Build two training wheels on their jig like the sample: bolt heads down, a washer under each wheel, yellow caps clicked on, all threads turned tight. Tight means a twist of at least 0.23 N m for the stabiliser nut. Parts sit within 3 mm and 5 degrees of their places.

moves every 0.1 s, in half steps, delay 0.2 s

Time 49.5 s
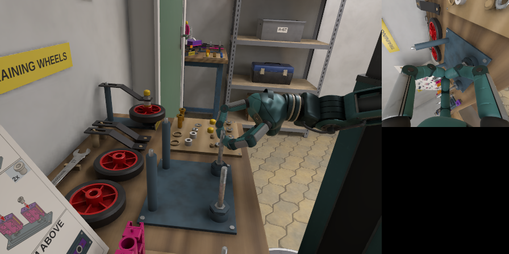C525 R519562367416549476554570453005t500491637i507504634m486508637e622510341

Rm505494496
Rm505494496
Rm505494496
R500502500m505494496
R500504500m505494496
R500506500m505494496
R501506502m505494496
Rm505494496
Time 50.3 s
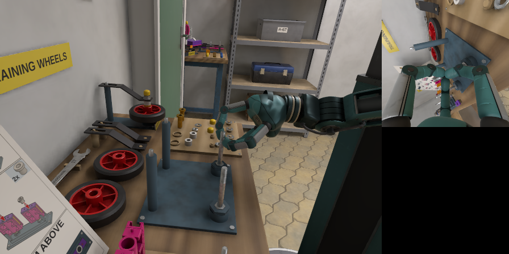C525 R519563367416549476554570453005t500491637i507504634m486508637e622510341

R500502500m505494496
Rm504494496
Rm504494496
Rt500502498m503495497
Rt500501499i500500499m501498499
Rt500499500i501500500m499500500
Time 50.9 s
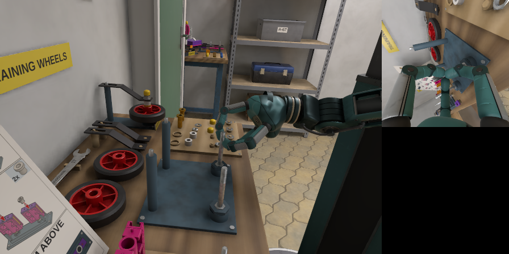C525 R519563367416549476554570453005t500491637i507504634m486508637e621510341

Rt500499500i501501500m499501500
Rt500498500i502501500m498501500
Rt500497500i503502500m497502500
Rt500492500i506504501m495503500
Rt500488500i511506502m491505500
Rm494503500
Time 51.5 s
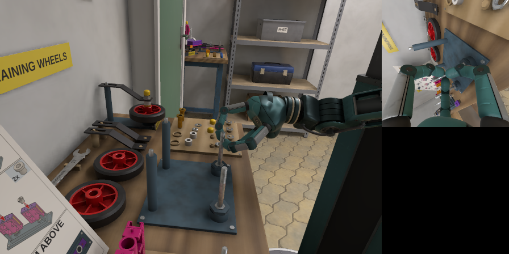C525 R519564367416549476554570453010t500488637i509505634m484509637e621510341

Rm498501500
Ri503502501m501499500
Rm503499500
R501498502
R512492508t500500499
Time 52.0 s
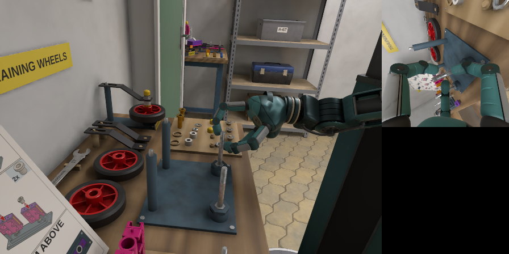C525 R519563367416549476554570453030t500476637i519511636m478513637e621510341

R520484517
R521478533504498499500
R513476545506492495500
R504482550511484488500
R495488549517478483500
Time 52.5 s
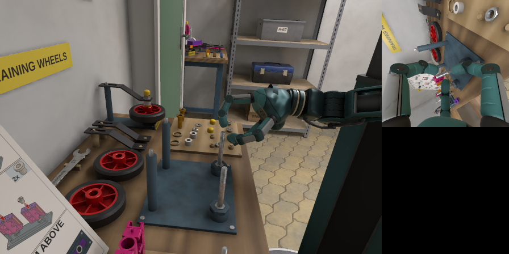C525 R523560372416549476555571455029t500476636i520511637m480512637e614510332

R490490549521474479500
R487488546523474480500
R486488544521474482500
R484490543521474482500
R484494543523474480500
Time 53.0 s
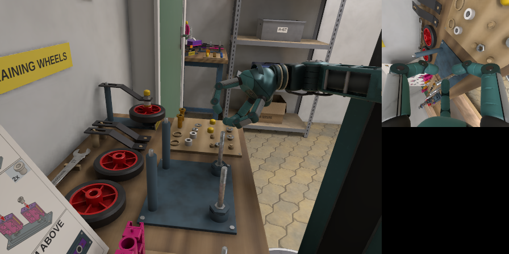C525 R521557384431566470572566479030t500476636i520511637m480512637e602515339

R486496544521474482500
R486498544520474480500
R486502544520474480500
R487506543521474482500
R486508542521474482500
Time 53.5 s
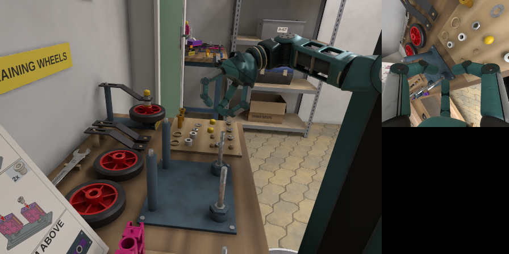C525 R518556396452582470584553510030t500476636i520511637m480512637e595519356

R487510540523474480500
R487514540523474480500
R487516540521474482500
R487516540521474482500
R487514540521474482500
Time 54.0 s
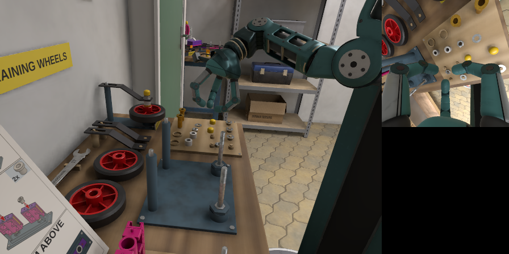C525 R515560407473594478586533539030t500476636i520511637m480512637e585518371

R489516539521474482500
R489516539523474480500
R489520539521474482500
R487528543517480486500
R487540543511486491500
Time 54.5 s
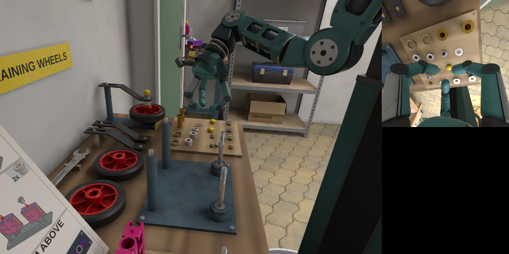C525 R513564418493600493578509562030t500476636i520511637m480512637e574515382

R492546533506494495500
R496544520
R499528508
hold
hold
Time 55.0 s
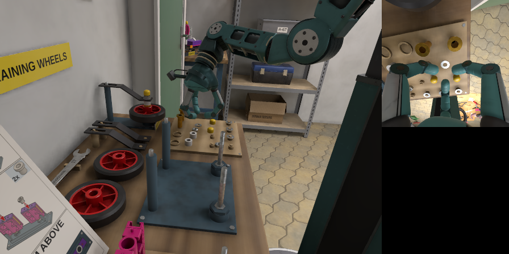C525 R511575426501600500572500569030t500476636i520511637m480512637e567512389

hold
hold
R500514500
R499528498
R499530498
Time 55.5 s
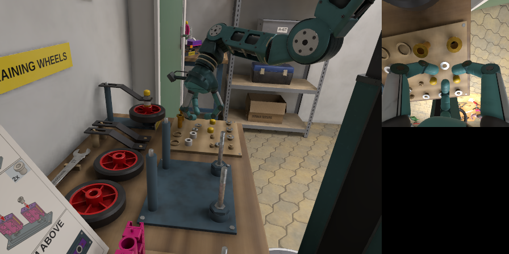C525 R511575426500600500572500569030t500476636i520511637m480512637e567512389

R499522498
R500512500
hold
hold
hold
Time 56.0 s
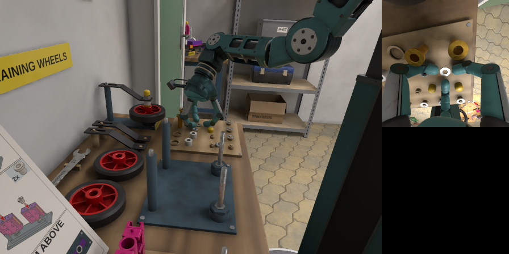C525 R511581426500600500572500569030t500476636i520511637m480512637e567511390

hold
hold
R500502500
hold
hold
hold
R500500500
R500502500
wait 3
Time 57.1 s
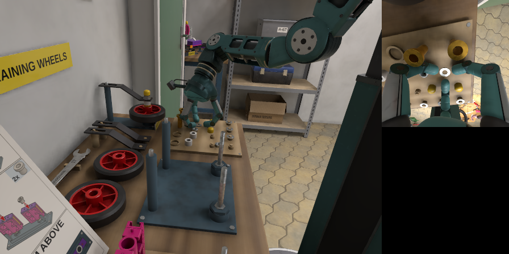C525 R511581426500600500572500569030t500476636i520511637m480512637e567511390

hold
hold
hold
R500502500
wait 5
Rt500505500i496498500m504497500
hold
Ri496497500m504497500
Rt500503500i496497500m504497500
Rt500503500i496498500m504498500
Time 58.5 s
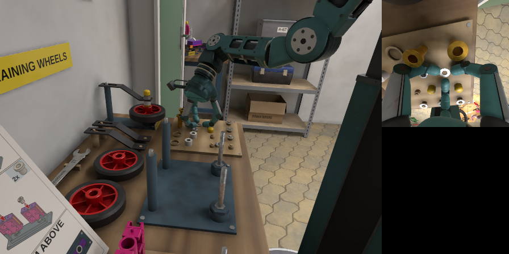C525 R511582426500600500572500569022t500481636i517510636m483510636e566511390

Rt500504500i496498500m504498500
Rt500504500i496498500m504498500
Rt500501499i498499498m503499498
Rt500502497i495497496m505497496
R500502500
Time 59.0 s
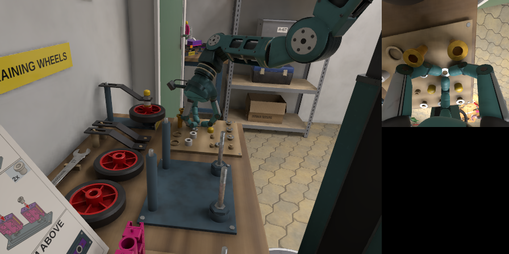C525 R511581426500600500572500569015t500483637i514508638m486508638e566511390

R500500500
hold
hold
R500486500
R500470497
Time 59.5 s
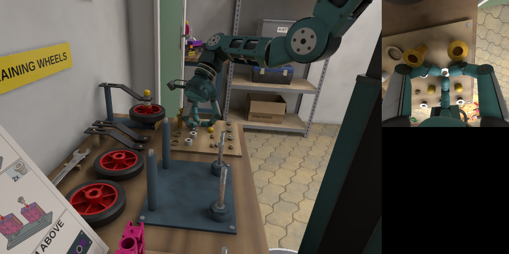C525 R511582426500600500572500569016t500483636i514508637m486508637e567511390

R501454486
R502446466
R503448436
R504454411
R506462394
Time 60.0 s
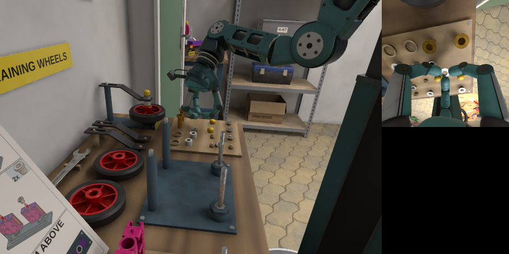C525 R511572422500600500572500569016t500483636i514508637m486508637e569513387

R507464390
R507466390
R507466390
R506466391
R506464391
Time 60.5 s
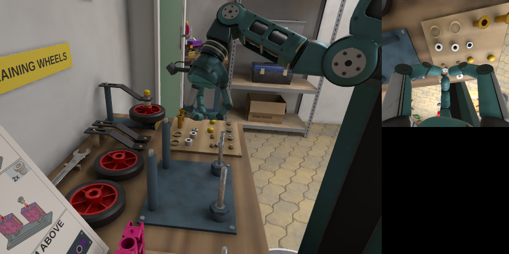C525 R513562394500600501572500569016t500483636i514508637m486508637e578518372

R506464391
R506466391
R507466390
R506466391
R506466391
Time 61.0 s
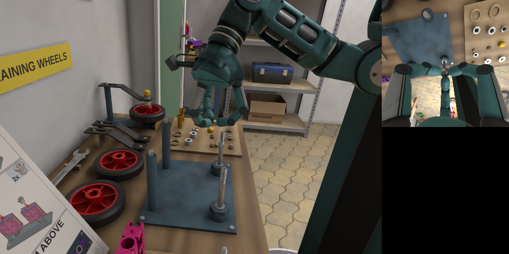C525 R514552366500600501572499569016t500483636i514508637m486508637e586519364

R506468391
R505478400
R506494415
R503518449
R500536482
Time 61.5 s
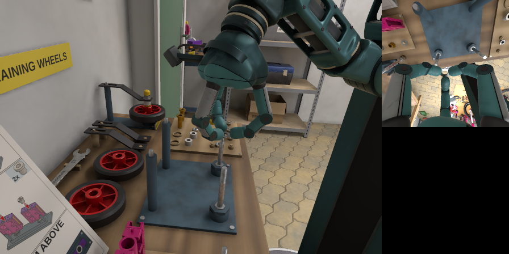C525 R516545338500600501572500569016t500483636i514508637m486508637e586519363

R500530500
hold
hold
hold
hold
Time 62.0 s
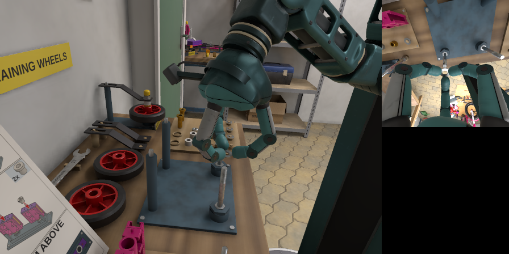C525 R516550334500600500572500569016t500483636i514508637m486508637e587519362

hold
hold
R502510499t500502499
R502520499
R502524499
R502522499
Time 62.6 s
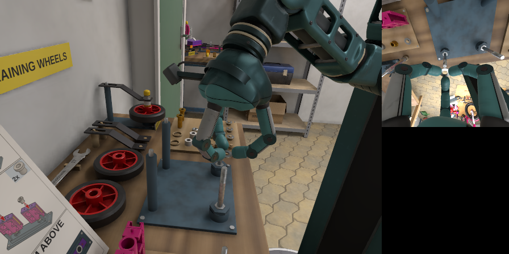C525 R516551334500600500572500569016t500483636i514508637m486508637e587519363

R500518500
R500514500
R500512500
R500510500
R500506500
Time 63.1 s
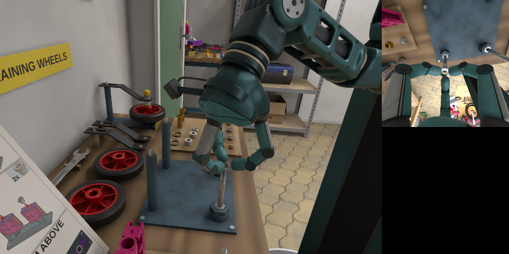C525 R516556334500600500572500569016t500482636i514508637m487508637e589519363

hold
hold
hold
R500524500
R500548500
R500558500
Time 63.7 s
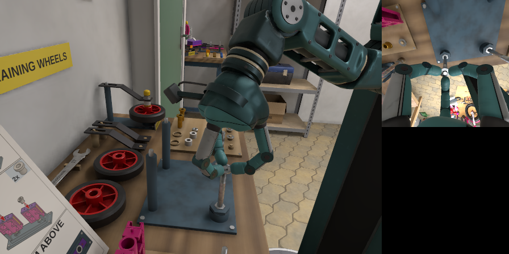C525 R516558334500600500572500569016t500482636i514508637m487508637e590519363

R500556500t500502499i496496496
R500558500
R500554500i496496496
R500538500i496496496
R500518500i496496497m504497497
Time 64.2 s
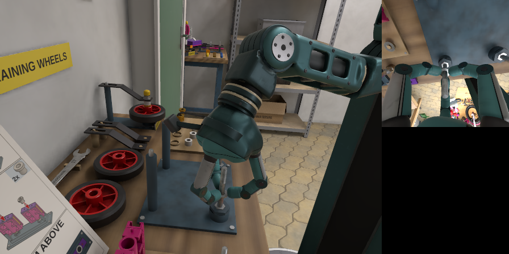C525 R516571334500600500572500569016t500482636i514508636m487508637e592519364

R500506500i496496497m504497497
Ri496496497m504497497
Ri496496497m504497497
Ri496496497m504497497
Ri496496497m504497497
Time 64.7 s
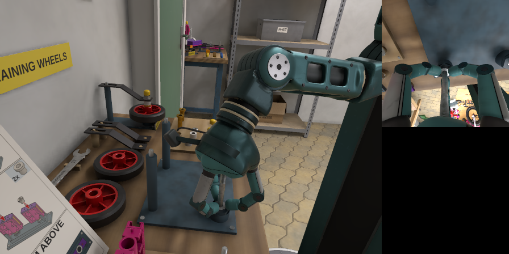C525 R516576334500600500572500569016t500482636i513508636m487508636e593519364

Ri496496497m504497497
Ri496496497m504497497
Rt500501499i498498498m502498498
Rt500501500i499500500m501500500
Rt500499500i501500500m499500500
Rt500498500i502501500m498501500
Rt500497500i503502500m497501500
Rt500496500i504502500m496502500
Rt500496500i505503500m495503500
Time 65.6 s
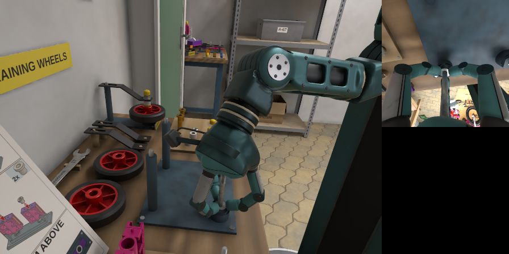C525 R516577334500600500572500569017t500481636i514508636m486508636e593519364

hold
hold
hold
hold
hold
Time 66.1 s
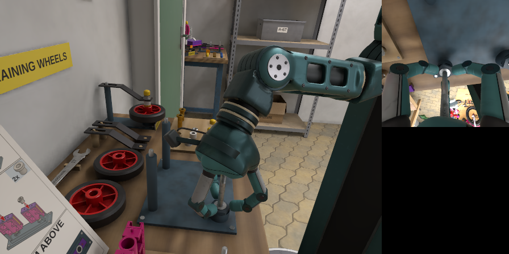C525 R516577334500600500572500569029t500476636i520511636m480511637e593519364

R500490500
R500470500
R500448500
R500428500
R501412504
R503404516
R507414539
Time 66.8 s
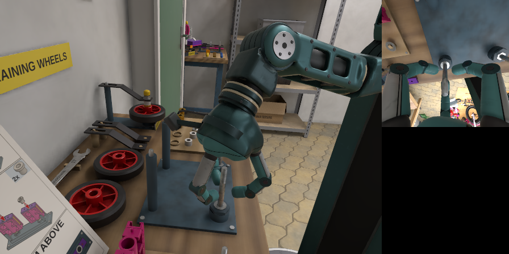C525 R516567334500600500572500569029t500476636i520511636m480511637e592519364

R517444571500502500500
R522476595
R524502604
R526514605
R524520604
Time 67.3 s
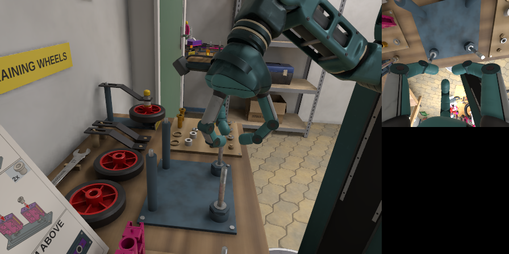C525 R519549347499600499573501568029t500476636i520511636m480511637e593519364

R523520605
R523520605
R523518605
R524518606
R523522605
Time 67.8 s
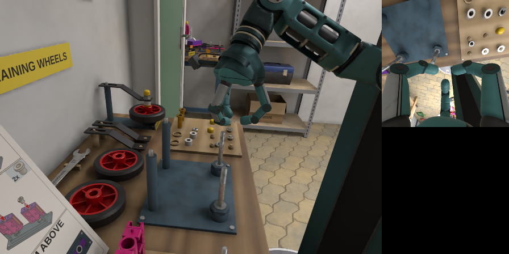C525 R526554374499600499573501568029t500476636i520511636m480511637e595519361

R523530602502502499500
R520544586
R515562559
R506572532
R502566511
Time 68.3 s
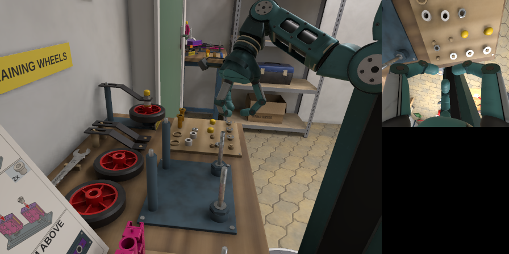C525 R531559398499600499573501568029t500476636i520511636m480511637e588519366

R501548502
R502524499
hold
hold
hold
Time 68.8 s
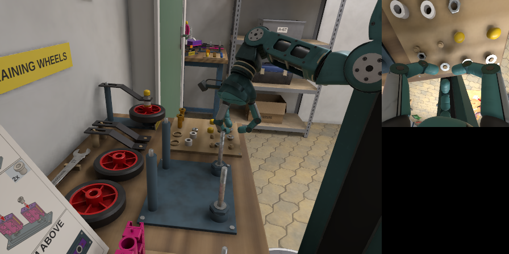C525 R533575404500600499573501568029t500476636i520511636m480511637e588519366

hold
R497512500
R497522500
R497524500
R498520501
hold
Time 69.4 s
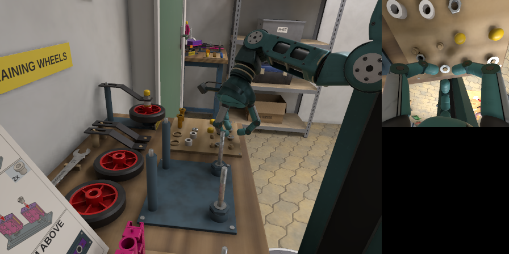C525 R532577404500600499573500568029t500476636i520511636m480511637e588519366

hold
R500500500
hold
Rt500504500i498499500m502499500
Rt500506500i496498500m504497500
hold
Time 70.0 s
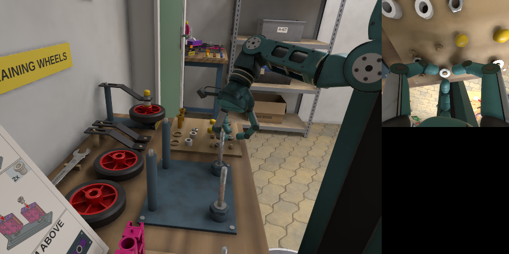C525 R532580405500600500573500568029t500476636i520511636m480511637e588519366

Rt500504500i496498500m504497500
Rt500503500i496498500m504497500
Rt500503500i496498500m504497500
Rt500501500i496498500m502499500
Rt500499499i496498500m500500499
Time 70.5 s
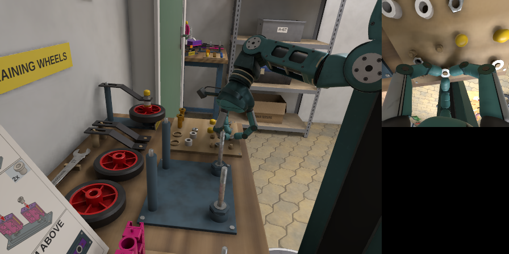C525 R532580405500600500573500568016t500483637i515508636m486508637e588519366

Rt500502498i498499498m503498497
Ri498499497m504498497
R500498500
R500486500
R499474498i498499499
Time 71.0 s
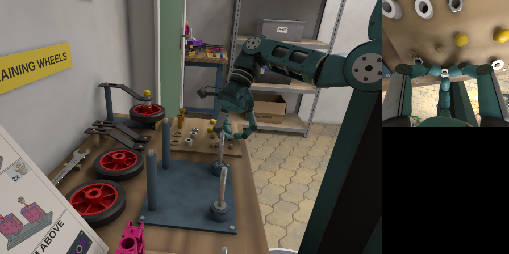C525 R532580405500600500573500568016t500483636i513508636m486508637e588519366

R495460486
R489450467
R481442445502502499500
R476440428
R474438419t500503498i497498498m504497498
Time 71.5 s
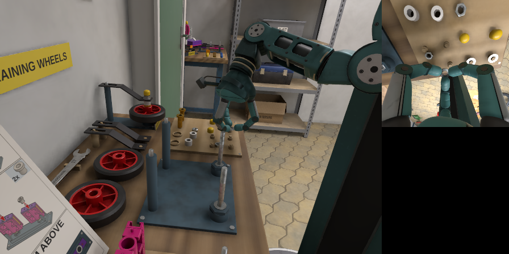C525 R531570400500600500574500568016t500483636i513508636m486508636e589519365

R473438415m504497498
R470438414t500504498m505497498
R472440416498502501500
R474446422
R478458432i497498498m505496497
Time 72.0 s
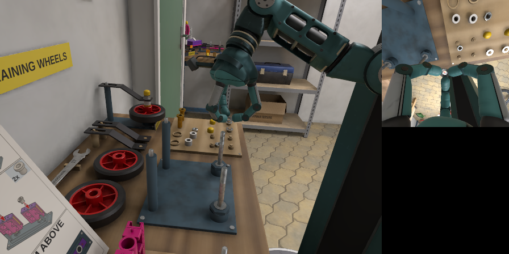C525 R524554379500600501574499567015t500483637i513508636m486508637e592519362

R485486455
R492514478
R499518493
R500508500
hold
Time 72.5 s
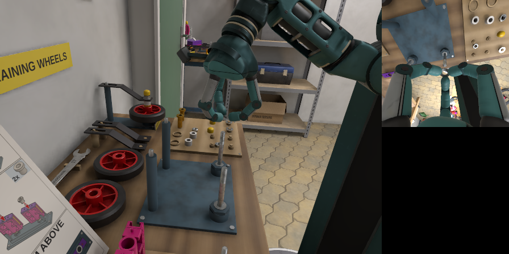C525 R520550366500600501575499566015t500483637i513508636m486508637e591519363

hold
Ri497497498m504496497
Ri497497498m504496497
Ri497497498m504496497
Ri497497498m504496497
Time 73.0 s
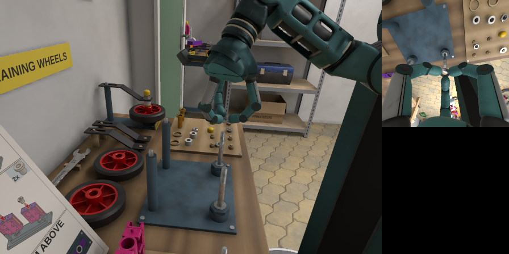C525 R520550366500600500575500567015t500483637i513508636m486508637e591519363

Ri497497498m504496497
Ri497497498m504496497
R500502500m504496496
R502510499i498498498m504496497
R504520499t500503498i498498498m503497497
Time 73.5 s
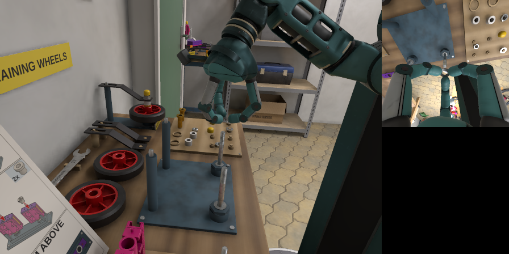C525 R520550366500600500575500567015t500483637i513508636m486508637e591519363

R504526499i498498498m503497497
R502526499i498498499m503497498
R500520500i499498499m503497498
R500514500i499498499m503497498
R500512500i499498498m503497498
